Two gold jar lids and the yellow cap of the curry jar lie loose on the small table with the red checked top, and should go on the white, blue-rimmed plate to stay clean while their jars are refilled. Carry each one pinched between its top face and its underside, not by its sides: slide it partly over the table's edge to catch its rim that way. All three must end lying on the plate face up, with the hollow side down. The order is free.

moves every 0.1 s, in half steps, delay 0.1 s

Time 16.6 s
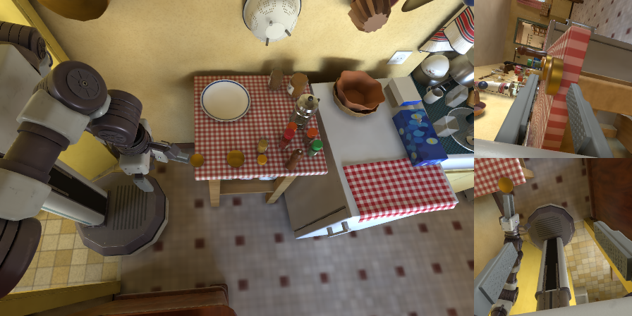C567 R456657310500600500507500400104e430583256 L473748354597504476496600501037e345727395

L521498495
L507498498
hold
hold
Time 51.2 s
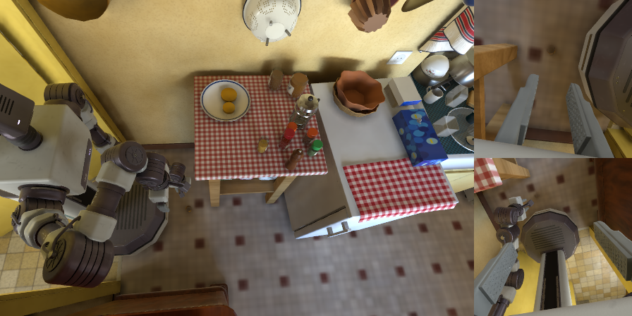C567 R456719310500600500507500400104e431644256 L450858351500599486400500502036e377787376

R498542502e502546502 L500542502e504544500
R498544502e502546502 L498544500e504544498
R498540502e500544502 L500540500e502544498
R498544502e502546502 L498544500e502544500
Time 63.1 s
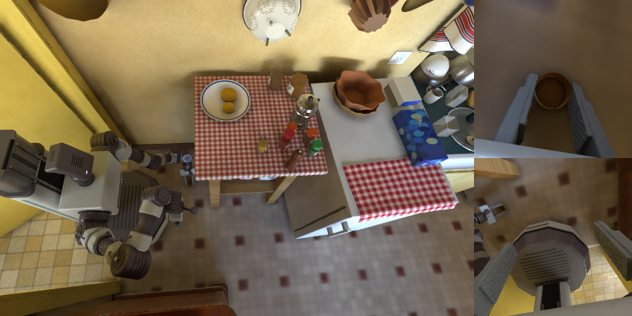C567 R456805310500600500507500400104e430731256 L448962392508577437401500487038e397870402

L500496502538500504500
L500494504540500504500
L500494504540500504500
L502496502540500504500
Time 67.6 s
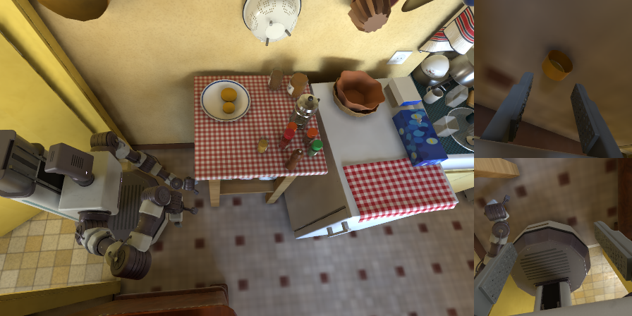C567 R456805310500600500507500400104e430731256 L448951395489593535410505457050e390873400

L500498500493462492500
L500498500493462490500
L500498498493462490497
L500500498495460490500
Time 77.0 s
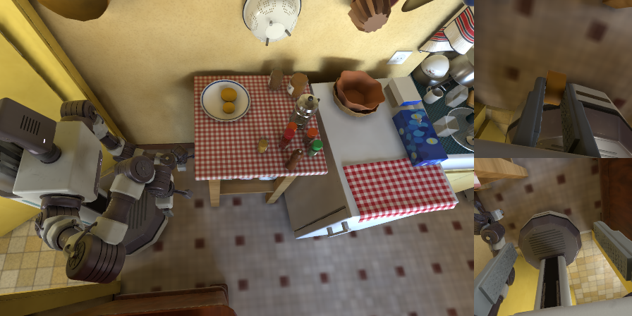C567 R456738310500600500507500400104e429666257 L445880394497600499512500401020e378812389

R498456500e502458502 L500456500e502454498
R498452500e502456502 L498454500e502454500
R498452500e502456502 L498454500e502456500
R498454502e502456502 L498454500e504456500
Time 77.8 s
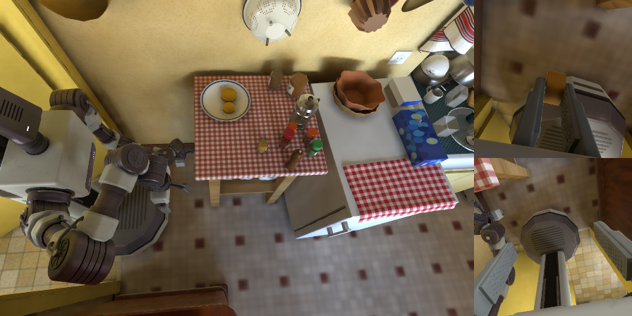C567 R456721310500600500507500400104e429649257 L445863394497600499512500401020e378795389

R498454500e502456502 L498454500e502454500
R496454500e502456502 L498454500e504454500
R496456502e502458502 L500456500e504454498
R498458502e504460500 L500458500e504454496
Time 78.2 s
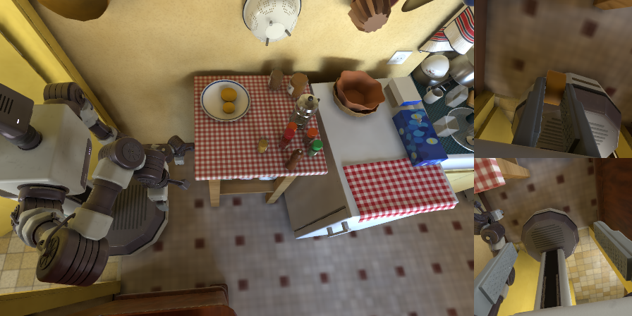C567 R456713310500600500507500400104e429641257 L445854394497600499513500401020e378787389

R498464500e506462500 L500464500e505454488
R498472500e506468498 L498472500e505458486
R498480500e506478500 L498478500e502470492
R498486500e504488502 L498486500e502484500
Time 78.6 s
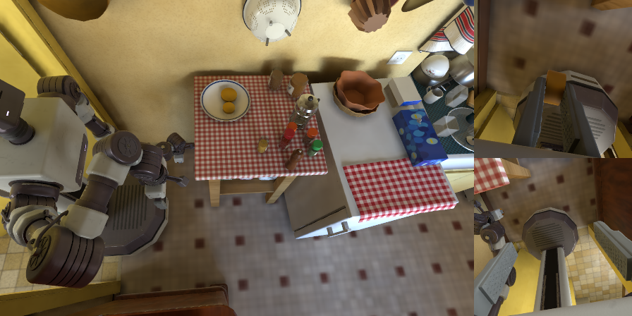C567 R456706310500600500507500400104e430633256 L445848394497600499513499401020e379778387

hold
hold
hold
R498496500 L500496502
R498490500e502494502 L500490502e504492500
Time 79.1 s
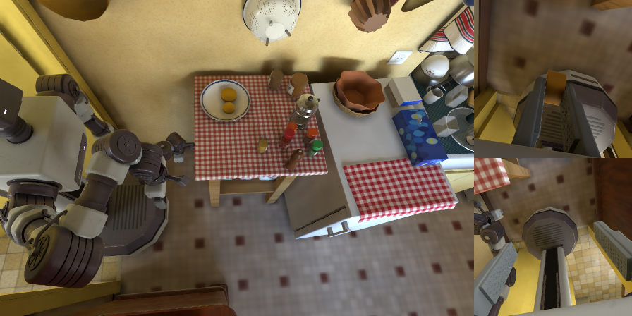C567 R456705310500600500507500400104e430631256 L445847394497600499513500401020e378776387

R498480500e502482502 L500480500e504482500
R498468502e502470502 L498468500e504468498
R496458502e502460502 L498458500e502460500
R496448502e500454504 L498448500e502454506
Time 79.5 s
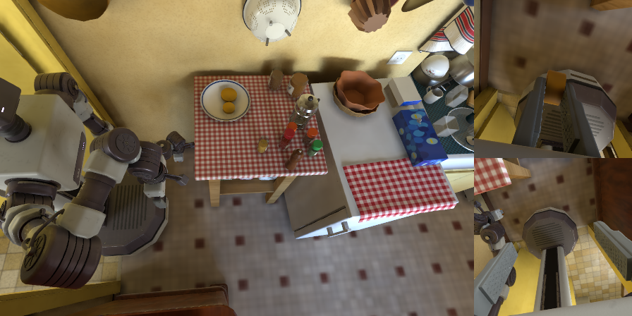C567 R456702310500600500507500400104e430628256 L445844394497600499513500401020e379773387

R496442500e498450504 L498442500e501454512
R498446500e500452504 L498446500e504454508
R498452500e502456502 L500452500e504454502
R498456502e502456502 L500454500e504454500
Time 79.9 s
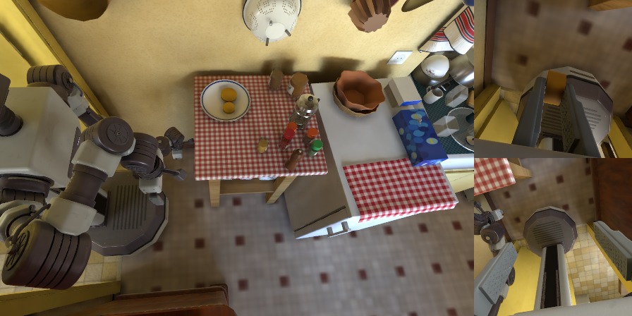C567 R456692310500600500507500400104e429619256 L445833394497600499512500401020e378765389

R498454502e502456502 L500452500e504454500
R498454500e502456502 L498454500e504454498
R498454500e502458502 L498454502e504454498
R498456500e504458502 L498456500e504454498
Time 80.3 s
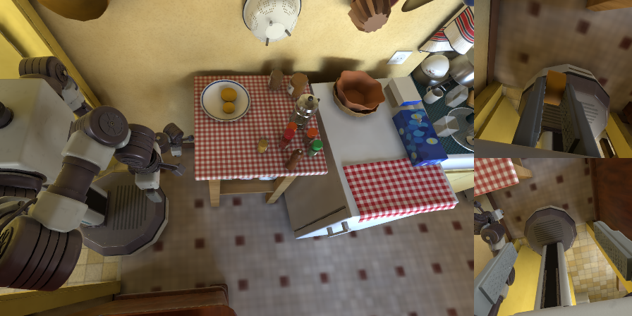C567 R456683310500600500507500400104e429610257 L445824394497600499512500401020e378756389

R498454502e502456502 L500454500e504454500
R496454502e502456502 L498454500e502454500
R496454500e502456502 L498454500e502454500
R496454500e502456500 L498454500e502454498
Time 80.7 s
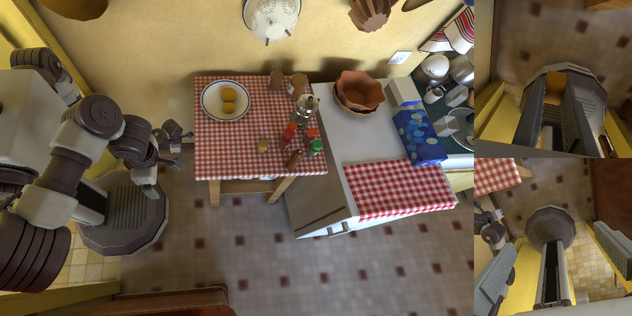C567 R456674310500600500507500400104e429601257 L445816394497600499512500401020e378747389

R498454500e502458502 L498454500e504454498
R498454500e504458502 L498454500e504454498
R498456502e504458502 L500456500e504454498
R498456502e502456502 L500456502e504454498
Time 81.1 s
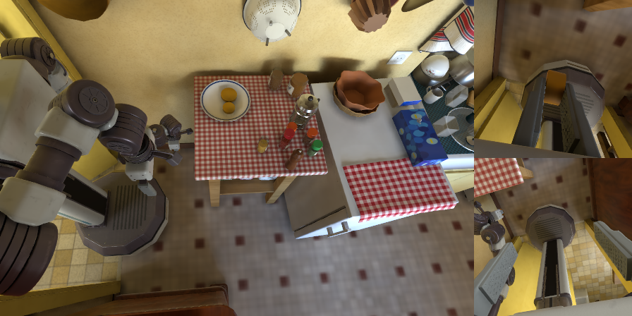C567 R456665310500600500507500400104e429592257 L445807394497600499513499401020e378738389

R496458502e504458502 L498458502e504454494
R496466500e506462498 L498466500e505454486
R496480500e506476498 L498480498e505468486
hold
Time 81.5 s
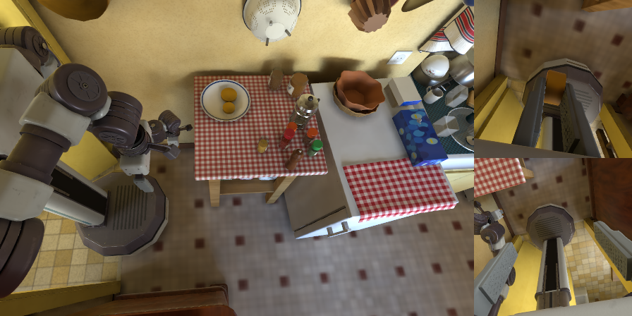C567 R456657310500600500507500400104e429584256 L445799394497600499513499401020e378729388

hold
hold
hold
hold
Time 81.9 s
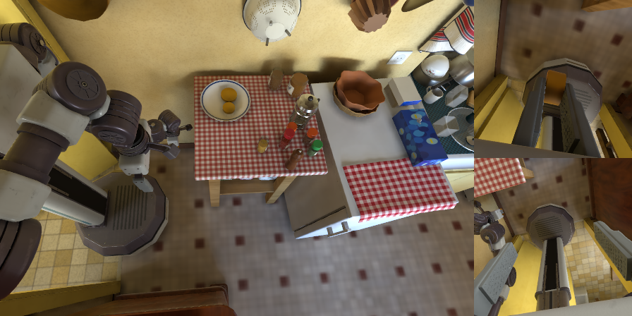C567 R456657310500600500507500400104e430582256 L445798394497600499513500401020e378727387

L500494504504508498500
R498498500 L502492508506518494500
L503492510508528493500
L505490510511534491500
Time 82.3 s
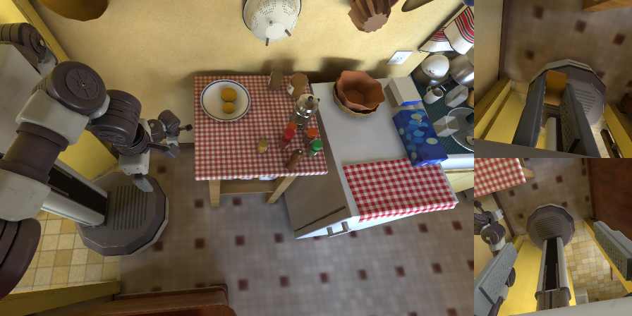C567 R456657310500600500507500400104e430582256 L445798395498600502507502400020e377728389

L507490512511538491500
L505490512511538489500
L507490510511538489500
L505490510513538489500
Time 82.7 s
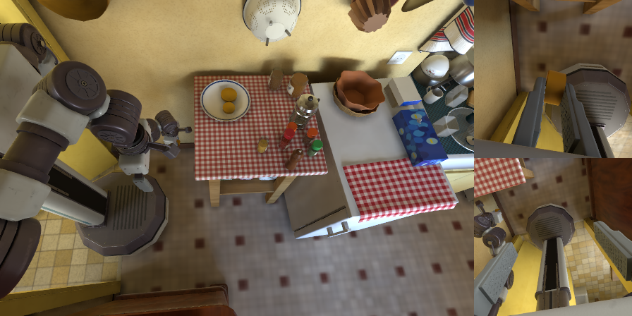C567 R456657310500600500507500400104e430582256 L447796397505600508483509402020e373728392

L507490510511538491500
L505490510511538491500
L505490510511538489500
L505490510513538489500
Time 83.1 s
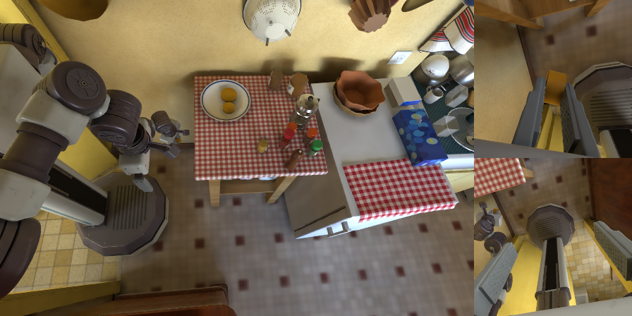C567 R456657310500600500507500400104e430582256 L448795399515598513459518410020e368729396

L505490510511536489500
L507490510511536491500
L505490510511538491500
L507490510513538489500e474498504
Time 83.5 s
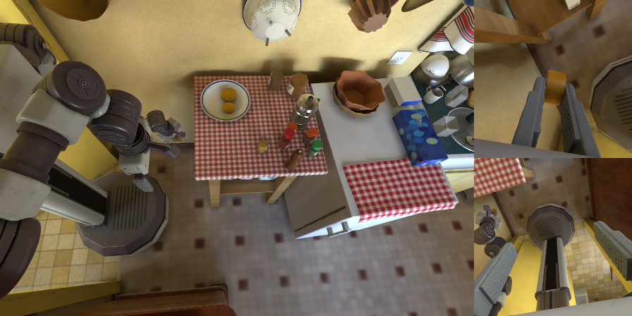C567 R456657310500600500507500400104e430582256 L450793401525595515440528425020e362729399

L505490510511538489500
L505490508511536489500
L505490510511536491500
L505490510511538491500
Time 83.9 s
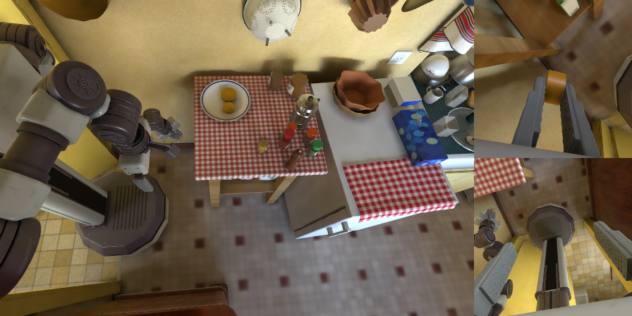C567 R456657310500600500507500400104e430582256 L451791403536592515425538445020e356728400

L507488508511538489500
L508484506511536487500
L510470501513534485500
L512452493511532481500
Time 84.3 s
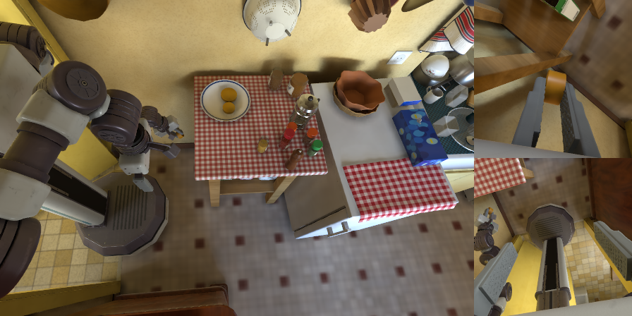C567 R456657310500600500507500400104e430582256 L453789405546588512417547469020e351727403

L515428477512526475500e471492522
L518406465508518468500e469494510
L519392455506510464500e474496494
L519388455506504464500e479500477
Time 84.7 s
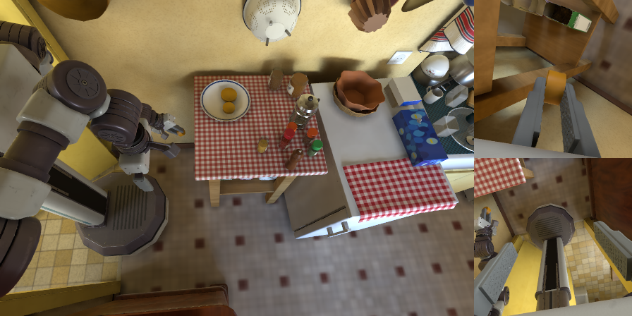C567 R456657311500600500507500400104e430582256 L456776401561579508422562488020e345726407

L519388453504502464500e485502457
L519390455504502466500e489504445
L521390453504502466500e496504440
L529396456504502470500
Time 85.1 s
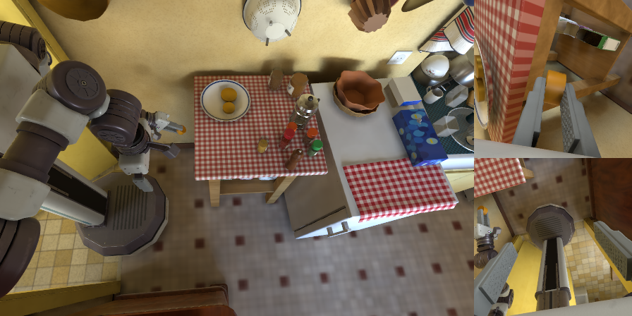C567 R456656310500600500507500400104e430582256 L460755392578562508438578492020e341726401

L551418459503502482500
L572446468500504496500
L590478477499504510500
L591500486499504518500
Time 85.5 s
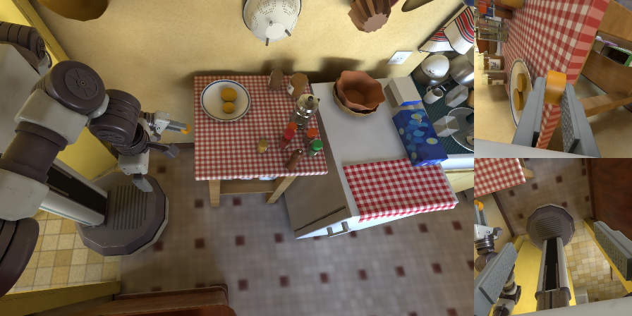C567 R456656310500600500507500400104e430582256 L469738384585551508449586495020e349728389

L575508491497504518500
L550506495497504514500
L524500497
L506498500500500502500
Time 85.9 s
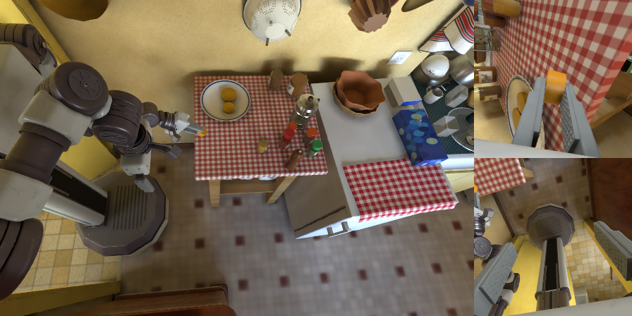C567 R457657310500600500507500400104e430582256 L485739382580560505440580496020e369728386

hold
L498498500
hold
hold
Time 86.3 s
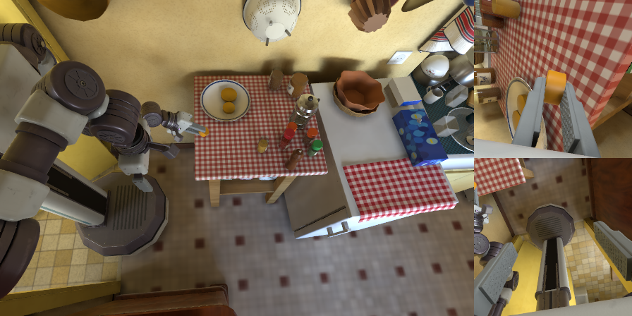C567 R456656310500600500507500400104e430582256 L486739382579561505439579496020e371728386

L498516500
L498530500
L496536502
L498526502500500500510
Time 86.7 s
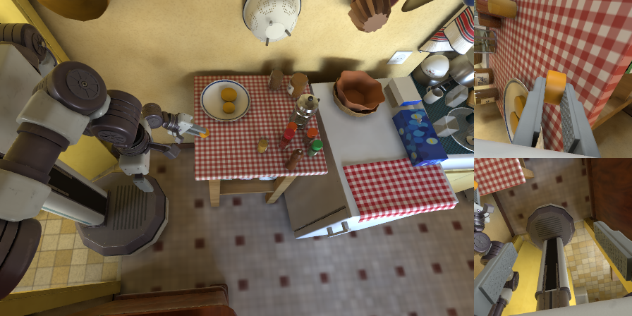C567 R456657310500600500507500400104e430582256 L486742382579561505439579496020e370728386

L498514500500500500507
hold
hold
L496498500500500502508
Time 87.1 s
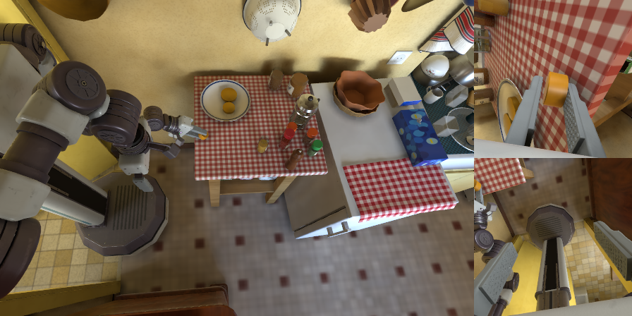C567 R456656310500600500507500400104e430582256 L486746382579561505439579496027e368729386

L494498502500500508500
L490496501499500516509
L484498499499500516500
L478500499499500512500
